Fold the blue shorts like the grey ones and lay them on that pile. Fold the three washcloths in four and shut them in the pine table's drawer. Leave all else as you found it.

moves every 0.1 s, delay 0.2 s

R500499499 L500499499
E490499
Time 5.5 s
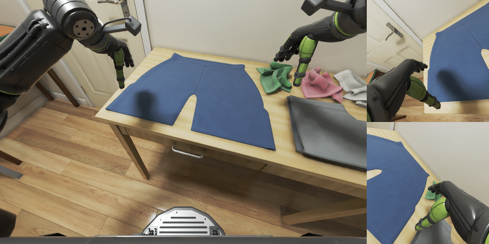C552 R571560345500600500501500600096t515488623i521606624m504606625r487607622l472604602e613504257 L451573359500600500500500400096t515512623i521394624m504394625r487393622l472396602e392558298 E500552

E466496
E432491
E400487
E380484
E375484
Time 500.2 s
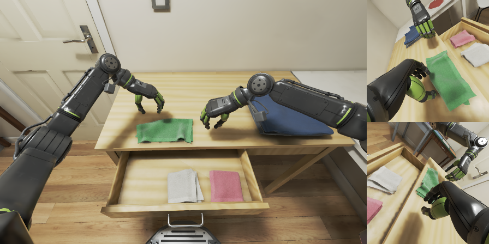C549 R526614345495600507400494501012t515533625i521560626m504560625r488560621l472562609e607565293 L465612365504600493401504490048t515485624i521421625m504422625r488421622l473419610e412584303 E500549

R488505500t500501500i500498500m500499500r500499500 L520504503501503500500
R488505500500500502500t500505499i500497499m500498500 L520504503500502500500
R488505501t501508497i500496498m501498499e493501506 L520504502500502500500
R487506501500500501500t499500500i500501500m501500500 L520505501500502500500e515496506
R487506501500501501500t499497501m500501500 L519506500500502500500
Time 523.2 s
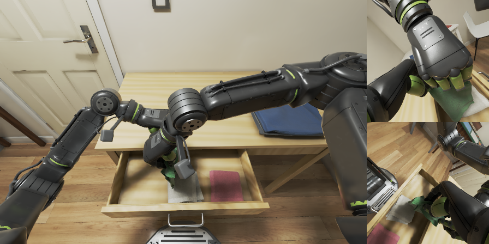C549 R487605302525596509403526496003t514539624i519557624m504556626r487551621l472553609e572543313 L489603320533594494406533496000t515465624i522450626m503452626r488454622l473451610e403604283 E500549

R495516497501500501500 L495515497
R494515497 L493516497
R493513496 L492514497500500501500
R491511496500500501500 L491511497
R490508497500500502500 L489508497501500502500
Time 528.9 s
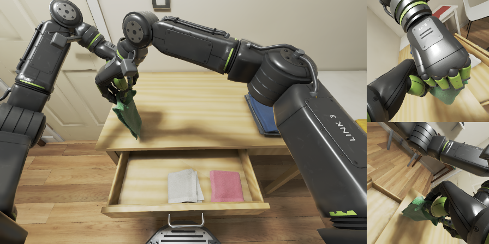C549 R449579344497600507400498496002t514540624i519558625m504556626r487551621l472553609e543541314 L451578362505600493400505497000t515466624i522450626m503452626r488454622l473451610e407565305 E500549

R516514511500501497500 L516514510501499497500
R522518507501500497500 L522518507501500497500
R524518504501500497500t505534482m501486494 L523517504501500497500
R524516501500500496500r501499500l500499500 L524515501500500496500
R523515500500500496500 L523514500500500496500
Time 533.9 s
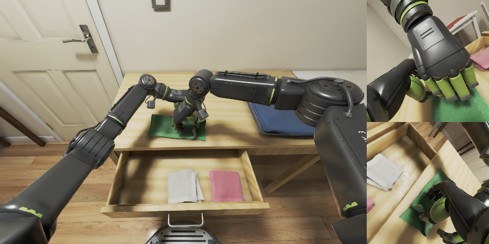C549 R504622350532594509405532497048t515515625i521579625m504578626r487579622l472581609e576556312 L506620369539592495408539497049t515485624i521422625m504422625r488421622l472419610e436590306 E500549

R499486499500501505500 L499487499499500505500
R497489499500501505500 L498490499500500506500
R495493500500501505500 L496494499500501505500
R492496500500501505500 L492497500500501505500
R489498500499501505500 L488499501499501505500
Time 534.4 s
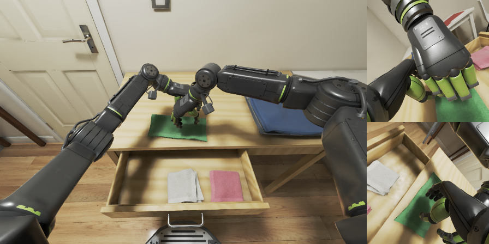C549 R503616350523597509403523498048t515515625i521579625m504578626r487579622l472581609e579555311 L505615369530595494405530498049t515485624i521422625m504422625r488421622l472419610e436586308 E500549

R486498500499500504500 L484499501500501504500
R483498501500500504500e490502503 L481499502500501504500
R482498502500501505500e490501503 L478499502500501505500
R481498502500501505500 L478499502500500505500
R482499501500501504500 L478500501500500505500
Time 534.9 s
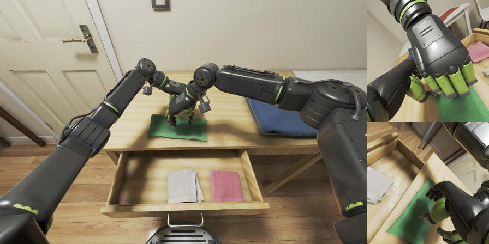C549 R495615351514599508401514499048t515515625i521579625m504578626r487579622l472581609e576557312 L497615370521598493402521500049t515485624i521422625m504422625r488421622l472419610e433582309 E500549

R482498501500501504500 L479499502500501505500
R483499501500501505500 L481500501499501504500
R484500501500501504500 L483501501500501503500
R485502501500500503500 L484503501500501503500
R485504500500500503500 L485504501500500503500
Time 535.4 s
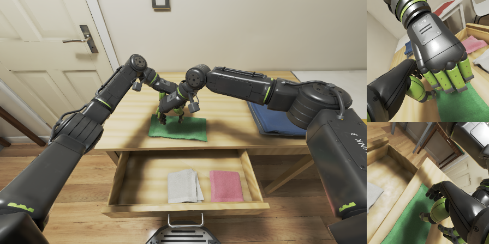C549 R485615352505600507400505501048t515515625i521579625m504578626r487579622l472581609e570560313 L485615372513599492401513501049t515485624i521422625m504422625r488421622l472419610e430580310 E500549

R486506500 L485506500500500503500
R486508501500501502500 L486508499500501502500
R485510500501501503500 L486510500500501502500
R486512500 L486512500500500502500
R487512500500500502500 L487512500501500503500
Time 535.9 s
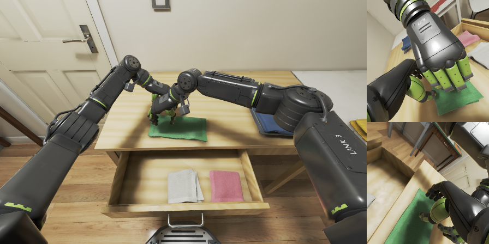C549 R478618353502600506400502502048t515515625i521579625m504578626r487579622l472581609e565563314 L478618373508599492400508502049t515485624i521422625m504422625r488421622l472419610e428579310 E500549

R486514500500500503500 L487513500500501503500
R487513500 L488513500500501502500
R493508499 L494507499
R499502499500501501500
R501499499
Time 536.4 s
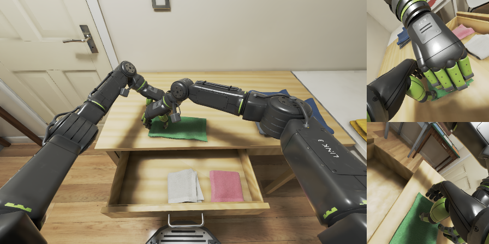C549 R469626354497600507400497502048t515515625i521579625m504578626r487579622l472581609e558569313 L470626373504600492400504503049t515485624i521422625m504422625r488421622l472419610e427580309 E500549

L501499498
hold
hold
hold
R501499499
L502499498
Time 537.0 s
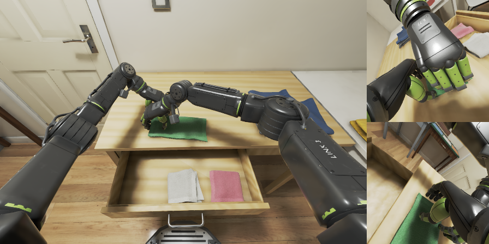C549 R469627354497600507400497503048t515515625i521579625m504578626r487579622l472581609e559570313 L470627373504600492400504503049t515485624i521422625m504422625r488421622l472419610e427580309 E500549

hold
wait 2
R501500499t500505500i500495501m500495500r500495500l500494500 L500500499t500495500i500504500m500505500r500505500l500503500
R500501499i500495501e497497501 L500501499500501501500
R499503499501501500500t500505500i500495500l500496500e497497501 L500502498501502501500t500495500i500504500l500503500
R498503499501502500500t500507499i500496499m500497499e497501500 L500503498501502500500i500501500m500501500l500503500
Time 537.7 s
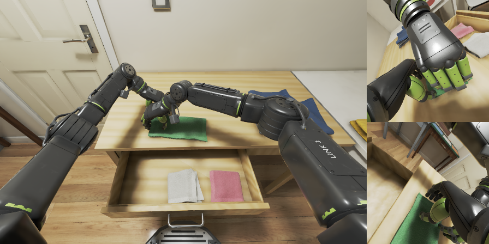C549 R469627354497600506400497503041t515518625i521575626m504574626r487575622l472576609e558569313 L470627374503600492400503503042t515482624i521424625m504425625r488425622l472421610e428580309 E500549

R499504498500502500500t500501500i500499500m500499500 L499504498500502500500t501491499i500504500m500502500
R499503499500502500500 L500503498t500498500i500501500m500501500r500505500l500506500
R499502499i500501500 L500502499500501500500t500492499i500504500m500503500r500506500l500506500
R499501499 L500501499501501500500t499504500i500499500m500499500r500499500l500499500
Lm500499500
